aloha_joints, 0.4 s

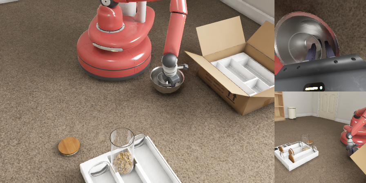R joints -90 69 -34 107 -95 -50 43, 210 424 73, -29 10 -95, 72 68 -15, 30. Torso joints 27. Camera 1457 553 1138, -71 -19 -67, -28 96 3
[-1.569, 1.200, -0.600, 1.869, -1.654, -0.871, 0.747, 0.27, 0.027]

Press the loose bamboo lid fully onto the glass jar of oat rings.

[-1.597, 1.122, -0.657, 1.915, -1.715, -0.910, 0.783, 0.27, 0.028]
